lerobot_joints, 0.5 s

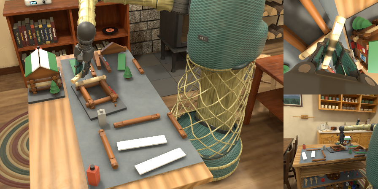R joints 101 57 77 106 83 92 31, 740 -365 117, 7 -23 -97, 29 -93 24, 23. Torso joints 603. Base. Camera 1497 679 851, -62 -53 -57, -65 76 -1
{"j1.pos": 101.0, "j2.pos": 57.4, "j3.pos": 77.1, "j4.pos": 106.2, "j5.pos": 82.6, "j6.pos": 92.4, "j7.pos": 30.8, "grip.pos": 20, "t1.pos": 602.5, "forward.pos": 0.0, "left.pos": 0.0, "turn_left.pos": 0.0}

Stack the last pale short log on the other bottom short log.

{"j1.pos": 98.7, "j2.pos": 42.0, "j3.pos": 79.7, "j4.pos": 97.8, "j5.pos": 91.0, "j6.pos": 97.6, "j7.pos": 69.2, "grip.pos": 11, "t1.pos": 600.7, "forward.pos": 0.1, "left.pos": 0.0, "turn_left.pos": 0.0}
